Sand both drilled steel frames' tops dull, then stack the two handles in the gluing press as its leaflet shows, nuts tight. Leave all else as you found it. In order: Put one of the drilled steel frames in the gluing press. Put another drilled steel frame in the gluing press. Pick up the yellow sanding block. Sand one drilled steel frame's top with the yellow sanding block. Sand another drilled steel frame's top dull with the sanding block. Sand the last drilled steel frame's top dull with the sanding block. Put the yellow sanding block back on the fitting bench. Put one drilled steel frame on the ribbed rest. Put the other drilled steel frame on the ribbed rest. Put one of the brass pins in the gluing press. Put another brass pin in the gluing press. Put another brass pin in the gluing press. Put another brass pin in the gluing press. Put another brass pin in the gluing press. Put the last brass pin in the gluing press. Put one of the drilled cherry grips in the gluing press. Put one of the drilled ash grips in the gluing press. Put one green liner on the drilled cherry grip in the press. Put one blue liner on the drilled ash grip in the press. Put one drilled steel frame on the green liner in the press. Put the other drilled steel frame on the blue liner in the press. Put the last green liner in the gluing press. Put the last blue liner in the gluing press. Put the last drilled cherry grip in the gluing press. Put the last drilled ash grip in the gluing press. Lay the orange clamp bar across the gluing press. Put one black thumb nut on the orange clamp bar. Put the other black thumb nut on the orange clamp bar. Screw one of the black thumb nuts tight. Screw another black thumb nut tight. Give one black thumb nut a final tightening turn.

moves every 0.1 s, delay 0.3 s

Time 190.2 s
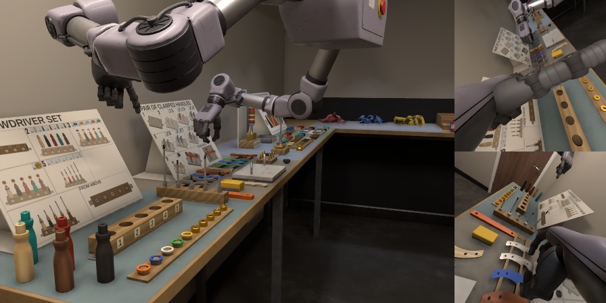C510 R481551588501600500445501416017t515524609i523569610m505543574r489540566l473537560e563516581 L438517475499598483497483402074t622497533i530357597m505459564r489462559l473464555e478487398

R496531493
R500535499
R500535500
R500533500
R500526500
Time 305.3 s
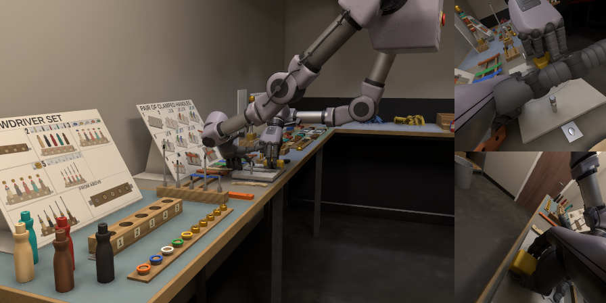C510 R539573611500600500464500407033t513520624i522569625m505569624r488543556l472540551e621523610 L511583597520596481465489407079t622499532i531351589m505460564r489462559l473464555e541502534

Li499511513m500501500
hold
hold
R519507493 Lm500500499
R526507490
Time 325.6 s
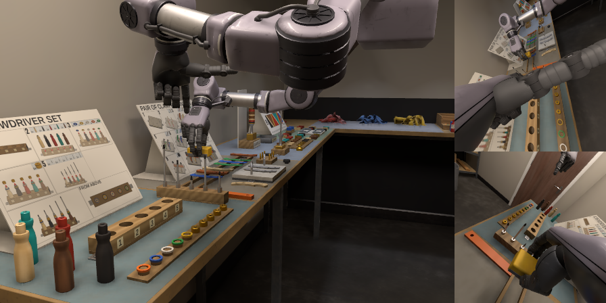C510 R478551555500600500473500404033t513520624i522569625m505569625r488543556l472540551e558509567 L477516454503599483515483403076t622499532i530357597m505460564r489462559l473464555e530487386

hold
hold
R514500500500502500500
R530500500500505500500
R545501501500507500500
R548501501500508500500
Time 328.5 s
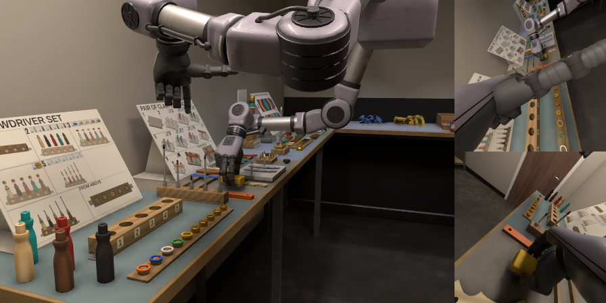C510 R503575557500600500460500409033t513520624i522569625m505569625r488543556l472540551e586523565 L477516455503599483515483403076t622499532i530357597m505460564r489462559l473464555e530487386

R500509499
R500508499
R500505499
hold
hold
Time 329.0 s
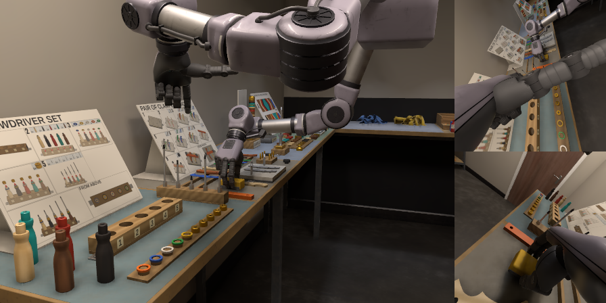C510 R503578557500600500460500409033t513520624i522569625m505569625r488543556l472540551e586523565 L477516455503598483515483403076t622499532i530357597m505460564r489462559l473464555e530487386

hold
Rt503522495i499490497m500490496
Rt500501500i500499500m500499500
Rt500499500i500501500m500501500
Ri500501500
Rt500501500i500501500m500501500
Rt500500499i500501500m500501500
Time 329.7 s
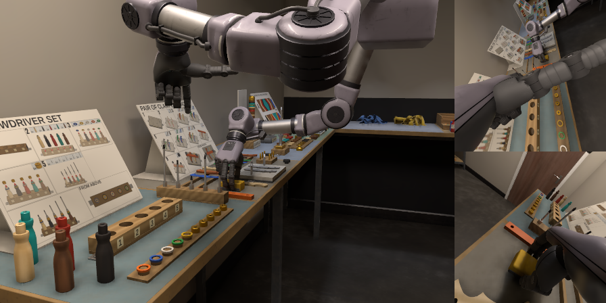C510 R503579556500600500460500409035t513519624i522569625m505569625r488543556l472540551e586523564 L477516455503598483515483403076t622499532i530357597m505460564r489462559l473464555e530487386

Rt500496500i500505500m500505500
Rt502495500i501508500m500509500r500498505l500499504
Ri501508500r500497506
Rt502499500m500504500r500498508l500499504
Rt501501500l500499504
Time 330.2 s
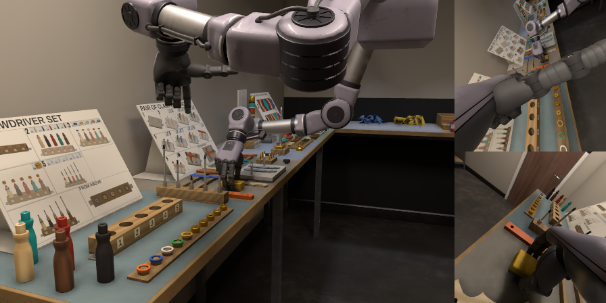C510 R503578556500600500460500409040t512516624i523572626m505572625r488543556l472540551e586523564 L477516455503599483515483403076t622499532i530357597m505460564r489462559l473464555e530487386

Rr500500504l500499504
R500492500
R500478500l500499502
R500468500
R500468501
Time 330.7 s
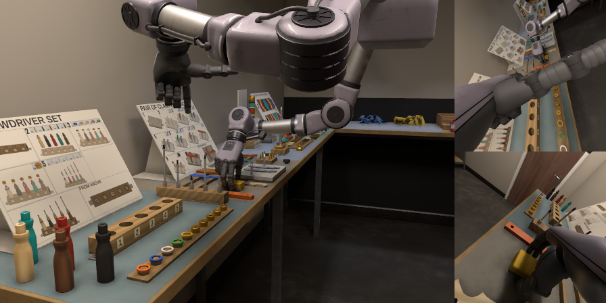C510 R503578556500600500460500409051t515514624i523580626m505579625r489540565l473538558e586523564 L477516455503598483515483403076t622499532i530357597m505460564r489462559l473464555e530487386

R501477500
R500489500500500500500
hold
R500500500
hold
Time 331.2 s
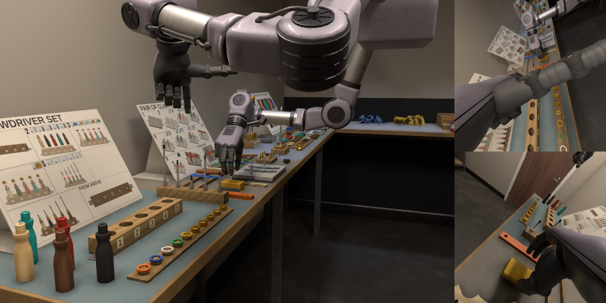C510 R503566557500600500460500409051t515514624i523580626m505579625r489540566l473537559e587523565 L477516455503599483515483403076t622499532i530357597m505460564r489462559l473464555e530487386

Ri500501500m500499500
Rt500494501i501507501m500490497
Rt500485501i501516501m500472479
Rt500478499i502520499m500466459
Rt501480498i502517498m500478460
Rm500492474
Rt500495499m500499488
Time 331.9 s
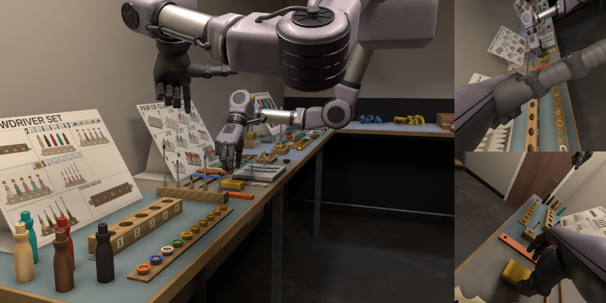C510 R503565556500600500460500409054t515507625i524588627m505566619r489540566l473537559e587523565 L477516455503598483515483403076t622499532i530357597m505460564r489462559l473464555e530487386

Rm500499494
hold
R503497507t500508501i500497501
R510493518t500511501i499494501m500500499
R518492533500501500500t500511501i499491501
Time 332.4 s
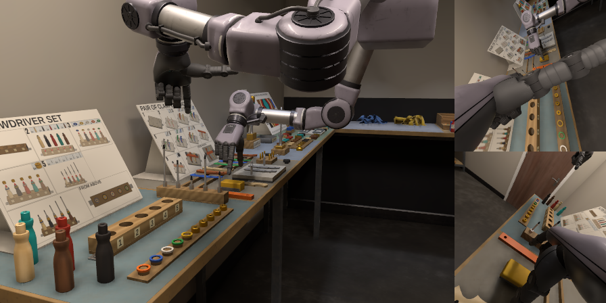C510 R503565557500600500460500409071t515488623i526605625m505544576r489540566l473537559e587523565 L477516455503599483515483403076t622499532i530357597m505460564r489462559l473464555e530487386

R524496543t500509499i499490500
R527500549500501500500t500509495i499490498
R529501551500501500500t500510489i499490493
R529501550500501500500t500510486i499490489
R528501550500501500500t500510489i499490486
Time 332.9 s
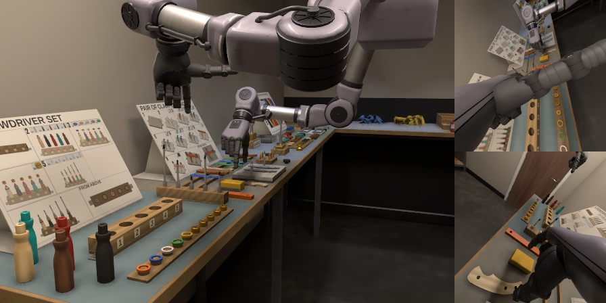C510 R510562568500600500459500409053t515501624i525595626m505543574r489540566l473537559e592522575 L477516455503599483515483403076t622499532i530357597m505460564r489462559l473464555e530487386

R525505546500501500500t500510494i499491490
R522511540500501499500t500509498i499491495
R515519527t500503499i500497499
R507526512t500503500i500496500
R502523502t500501499i500498499
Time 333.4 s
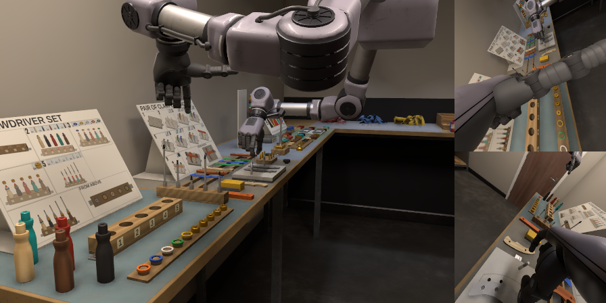C510 R523563594499600500457499410027t515517609i524577611m505543574r489540566l473537559e605515594 L477516455503599483515483403076t622499532i530357597m505460564r489462559l473464555e530487386

R500512499t501508498i500491497m500500498r500500498l500501498
Rt500499500i500498500m500501500r500500501l500501500
Rt500501500i500498500m500501500r500500501
Rt500508498i499493498m500500498r500500499l500500499
R500505500t500499500i500500501m500500501r500500501l500499500
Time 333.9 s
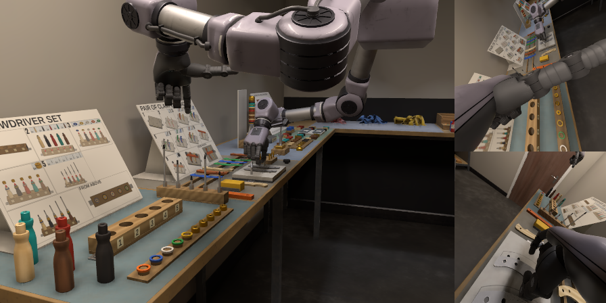C510 R527573601500600499457500410017t516524608i523569608m505543574r489540565l473538559e606514596 L477516454503598483515483403076t622499532i530357597m505460564r489462559l473464555e530487386

R500513500t500497501i500503502r500500501
R499517500m500500502r500500501l500500501
R499515500t500498501l500500501
R500510500i500501500
R501505500
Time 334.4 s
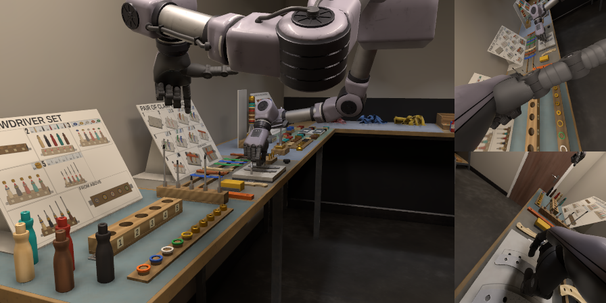C510 R527575602500600500457500410014t516526608i523566609m505544574r489540566l473537559e605515595 L477516455503599483515483403076t622499532i530357597m505460564r489462559l473464555e530487386

hold
hold
Rt500504500i500496500
Rt500505500i500495500
Ri500499500
Rt500499500i500499500
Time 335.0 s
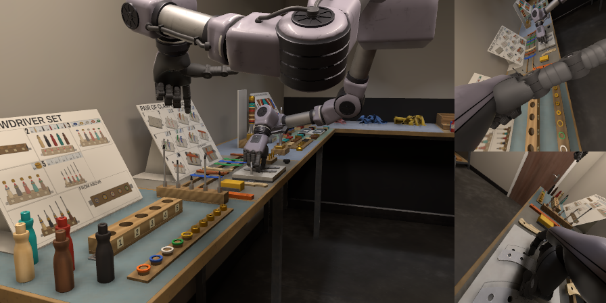C510 R527579602500600500457500410017t516524608i523569610m505544574r489540566l473537560e604515594 L477516455503599483515483403076t622499532i530357597m505460564r489462559l473464555e530487386

Rt500502498i499495497m500500499r500500499l500500499
Rt501507496i499489495m500500497r500500497l500500497
Rt501513495i499486494
Rt501511496m500500497r500500497l500500497
Rt501512496i499489496m500500497r500500497l500500498
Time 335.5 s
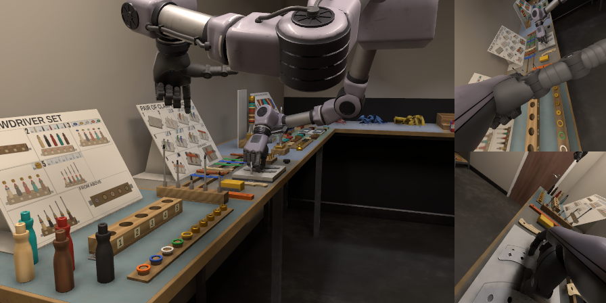C510 R527579601500600500457500410013t516528608i523567609m505544574r489540566l473537560e604515594 L477516455503598483515483403076t622499532i530357597m505460564r489462559l473464555e530487386

Rt502513495i499488495m500500497l500500498
Rm500500497r500500497l500500498
Rm500500497l500501498
R500492500m500500497r500501497l500501498
R500477500
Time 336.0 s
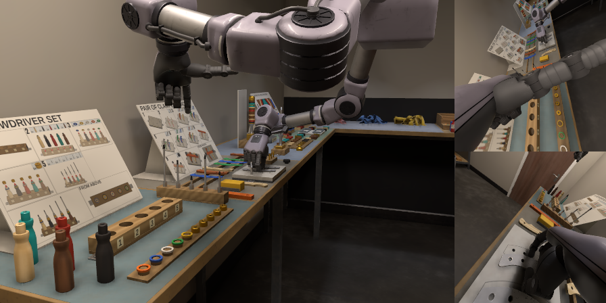C510 R527579602500600500457500410009t515530608i522563609m505544569r489540561l473537555e604515594 L477516455503599483515483403076t622499532i530357597m505460564r489462559l473464555e530487386

R493464497500501501500t503513494m500500497r500501498l500501498
R481459492500502500500
R467467486500503500500i499487493m500501498r500501498
R456483481500503500500
R450495477499504500500m500501499r500501499l500501499
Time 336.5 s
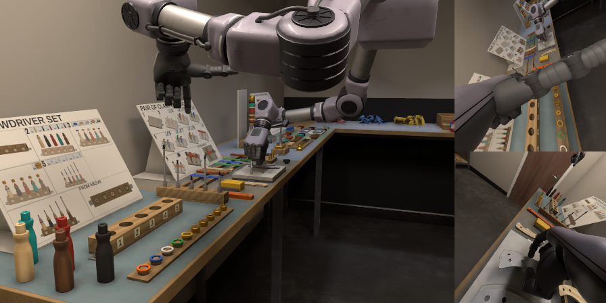C510 R527571601500600500456500410008t515530608i522563609m505544565r488541558l473539552e606514596 L477516455503599483515483403076t622499532i530357597m505460564r489462559l473464555e530487386

R448499476499504500500
R448499477500504500500
R448499476500504500500
R447499476500504501500
R448499477501504501500
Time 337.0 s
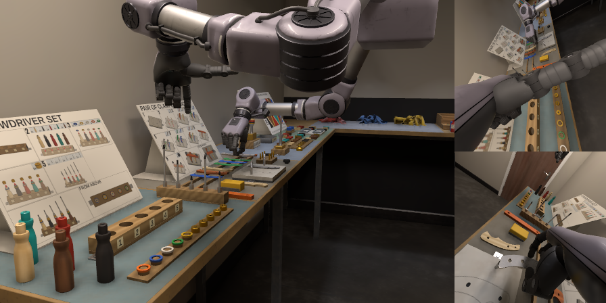C510 R505563591500600499451500413009t515530608i522563609m505545563r488543556l472540551e587515589 L477516455503598483515483403076t622499532i530357597m505460564r489462559l473464555e530487386

R455504480501504501500
R466511485
R481520492500502501500
R493525497
R499528499
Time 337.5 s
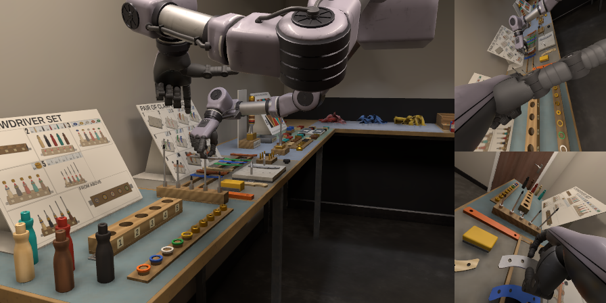C510 R478563579500600500445500417009t515530608i522563609m505545563r488543556l472540551e564509580 L477516455503598483515483403076t622499532i530357597m505460564r489462559l473464555e530487387

R500527501
R500520501
R500509501
hold
hold
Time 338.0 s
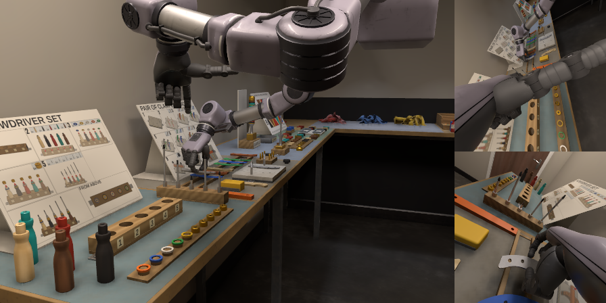C510 R474576576500600499443499418009t515530608i522563609m505545563r488543556l472540551e557504579 L477516455503598483515483403076t622499532i530357597m505460564r489462559l473464555e530487386

hold
hold
R501503500501500499500
R502506500
R502507500
R502505501500500499500
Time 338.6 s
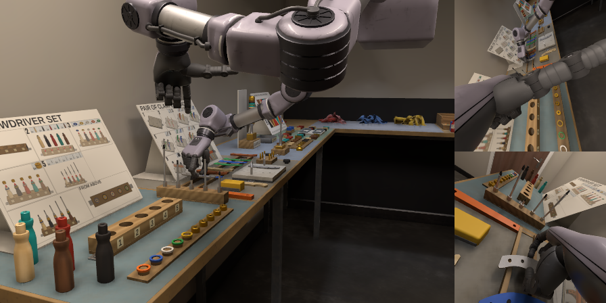C510 R474578576500600500443499418009t515530608i522563609m505545563r488543556l472540551e556503579 L477516455503598483515483403076t622499532i530357597m505460564r489462559l473464555e530487386

R501503501
hold
hold
hold
Rt502507498i499493497
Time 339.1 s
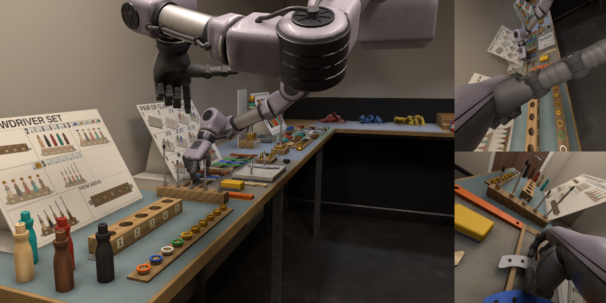C510 R475581577501600500443501418009t515530608i522563609m505545563r488543556l472540551e555502580 L477516455503599483515483403076t622499532i530357597m505460564r489462559l473464555e530487386

Rt500501500i500499500
Rt500499500i500501500
hold
Rt500498500i500502500
Rt500496500i500504500m500499504r500499503l500499503
Rt500495500i500505500m500499506r500499505l501498505
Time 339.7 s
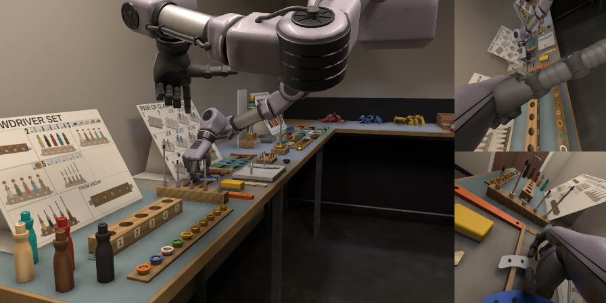C510 R474581577501600500443501418009t515530609i522563610m505545563r488543556l472540551e555502580 L477516455503598483515483403076t622499532i530357597m505460564r489462559l473464555e530487386

Rm500500506r500499506l501498506
Rm500500506r500499506l500499505
Rt501499500m500499505r500499505l500500504
R500492500m500499504
R500477500r500499502
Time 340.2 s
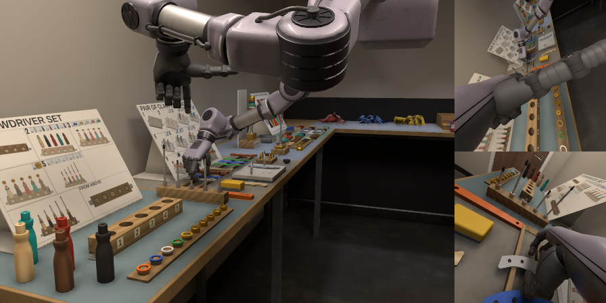C510 R474581577501600500443501418017t515525608i523568610m505544569r488541561l473538556e555502580 L477516455503598483515483403076t622499532i530357597m505460564r489462559l473464555e530487386

R504463503m500500501
R512457508m500500501
R525464516
R537480524
R546494529
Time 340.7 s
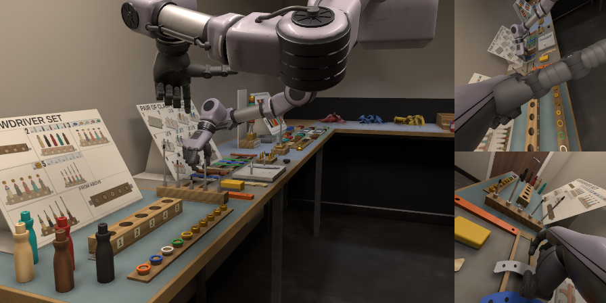C510 R475570577501600501443501418017t516524608i523569610m505543574r489540566l473538559e559506579 L477516455503599483515483403076t622499532i530357597m505460564r489462559l473464555e530487386

R548500531499501500500
R548501531
R547501531
R547501531
R548501531
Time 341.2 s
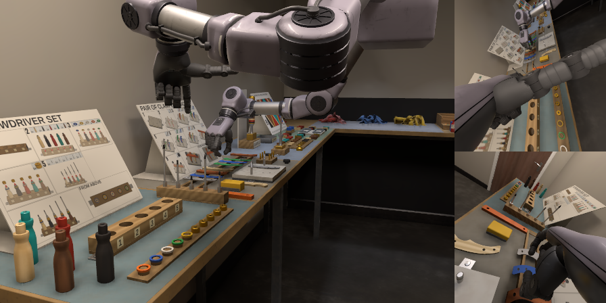C510 R495562591500600500442501418017t516524608i523569610m505543574r489540566l473538559e578513586 L477516455503599483515483403076t622499532i530357597m505460564r489462559l473464555e530487386

R547500530500501500500
R546500530
R542505528
R535513524499500500500
R523521515
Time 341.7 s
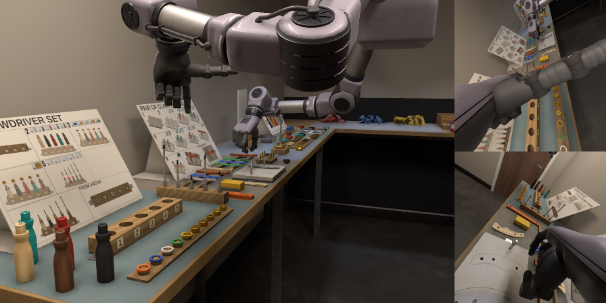C510 R519562607500600500442500419017t516524608i523569610m505543574r489540566l473538559e601512599 L477516455503599483515483403076t622499532i530357597m505460564r489462559l473464555e530487386

R511526506
R502521500
R500512499
hold
hold
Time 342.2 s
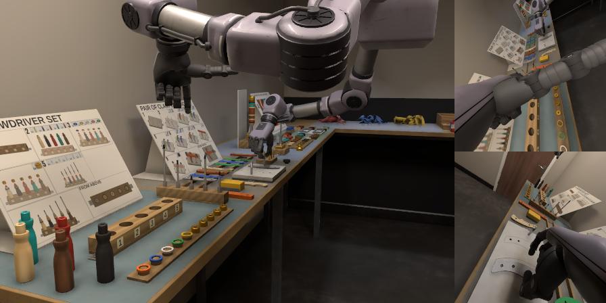C510 R532571615500600499442499419017t516524608i523569610m505543574r489540566l473538559e612509604 L477516455503599483515483403076t622499532i530357597m505460564r489462559l473464555e530487386

hold
R499508500
R499516501
R500519500
R500514500
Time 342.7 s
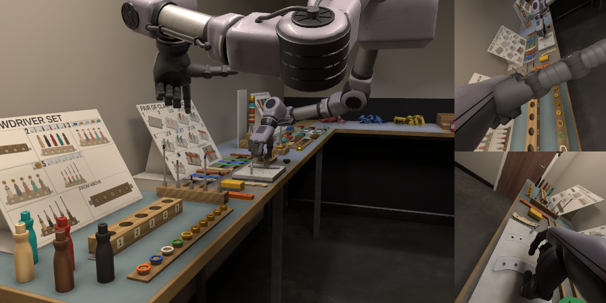C510 R532573615500600500442500419017t516524608i523569610m505543574r489540566l473538559e611510603 L477516455503599483515483403076t622499532i530357597m505460564r489462559l473464555e530487386

R500507500
hold
hold
Rt500502500i500498500
Rt500505500i500495500
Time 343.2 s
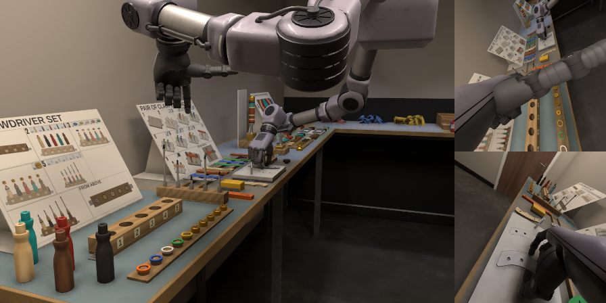C510 R532579615500600499442500419017t516524608i523569609m505543574r489540566l473538559e609511601 L477516455503599483515483403076t622499532i530357597m505460564r489462559l473464555e530487386

hold
Ri500495500
Ri500495500
Rt500501500i500500501
Rt500500499i500498499
Rt500502499i500497498m500500498r500501498l500500499
Rt500503499i499494498m500500497l500500498
R500501500t500504499r500500497
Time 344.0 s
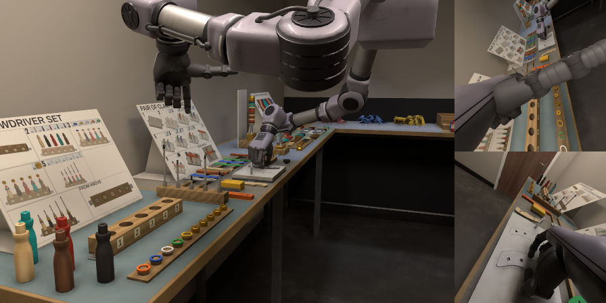C510 R532579615500600499442500419010t516528608i522563610m505543574r489540566l473538559e609511601 L477516455503599483515483403076t622499532i530357597m505460564r489462559l473464555e530487386

Rm500500498r500500498l500500498
Rt501505499m500500498r500500498l500500498
R500498500t501506498i500494497m500500498r500501498
R500485500t501507498i500493497m500500498
R499469499t501508497i499492496m500500498r500501498l500501499
R490460493
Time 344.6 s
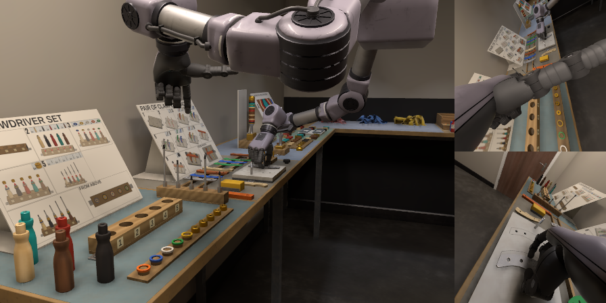C510 R532579615500600499442500419010t516528608i522562610m505543570r489541562l473538556e609511601 L477516455503598483515483403076t622499532i530357597m505460564r489462559l473464555e530487386

R480461485t501510497i499491496m500501498l500501498
R467475475t501511496i499490495r500500499
R460490468
R456498464t502512495i499489494m500500498r500500498l500500499
R454499464
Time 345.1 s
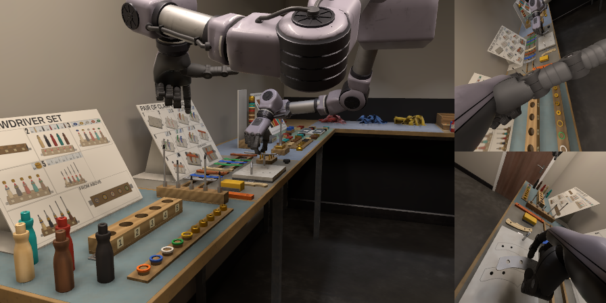C510 R526563611500600500442500419009t515528609i522561610m505544567r488542560l473539554e610510603 L477516455503598483515483403076t622499532i530357597m505460564r489462559l473464555e530487386

R454499465t503514494i499487493l500500499
R455499465500501500500
R455499465t503515493i499486492m500500499r500501499l500501499
R456499465
R457499466
